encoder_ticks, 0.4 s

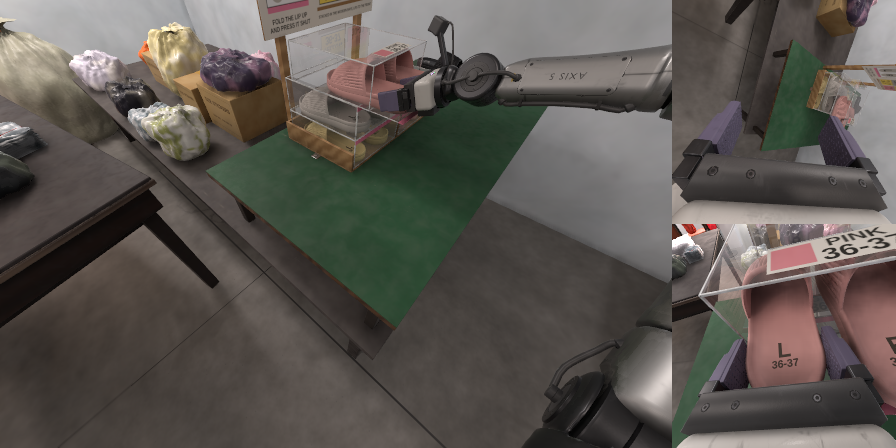R joints -15 122 5 99 -35 7 -27, 596 -485 212, 90 22 -38, 23 -97 0, 82. L joints 129 38 -76 87 104 -91 86, 505 168 444, 55 -33 -76, 30 -77 56, 94. Torso joints 53. Base. Head -36 52. Camera 221 -44 452, 50 -36 -79, -59 -81 0
1873,3433,2101,3170,1654,2130,1739,82,3513,2484,1188,3041,3231,1011,3031,94,53,0,0,2048,1639,2639

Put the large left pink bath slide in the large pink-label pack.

1854,3437,2119,3160,1656,2128,1739,94,3513,2484,1188,3040,3230,1011,3030,94,53,0,0,2048,1639,2641
